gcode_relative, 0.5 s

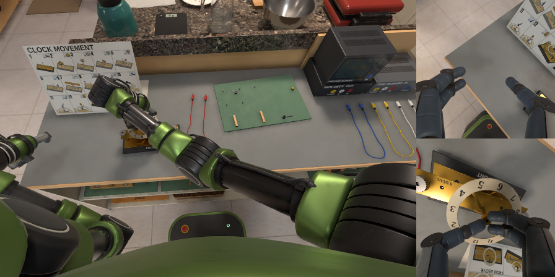R 520 229 115, -3 11 -99, -49 87 11, 2, tips 0 -9 127, 12 11 131, -12 10 131. L 388 536 214, 39 38 -84, 70 -71 0, 67, tips 0 43 145, 12 -41 147, -12 -41 147. Base. Camera 96 -1 802, 44 -3 -90, -7 -100 0

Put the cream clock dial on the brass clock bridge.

T1 G91 G1 X0.0 Y-0.9 Z-18.6 A0.4 B0.0 C0.0 S0.6
T1 M100 (thumb) 0.0 -0.9 1.0
T2 G91 G1 X0.0 Y0.0 Z0.0 A0.0 B0.0 C0.0 S66.5
